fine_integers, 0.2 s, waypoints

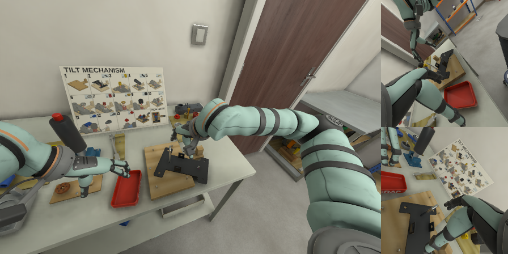R 483 -169 130, 0 -2 -100, 96 26 0, 81, tips 12 -10 103, 20 89 104, 6 90 105. L 444 56 111, 0 0 -100, -20 98 0, 81, tips 13 10 103, 18 -89 104, 3 -90 105. Base. Head -25 25. Camera 224 -40 464, 66 -39 -64, -41 -90 12
48324,-16937,13021,18977,24879,-158,8060,1233,-1030,10328,1972,8905,10433,554,8964,10519,44418,5583,11087,3186,-31251,-24,8060,1271,1031,10332,1783,-8903,10426,341,-8953,10525,0,0,0,-4436,4442

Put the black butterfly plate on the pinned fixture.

48521,-17012,11759,20984,23236,-182,8060,1233,-1063,10342,1966,8901,10437,550,8985,10516,44428,5582,11084,3185,-31248,-21,8060,1270,1031,10332,1783,-8903,10426,341,-8953,10525,7,0,0,-4436,4442
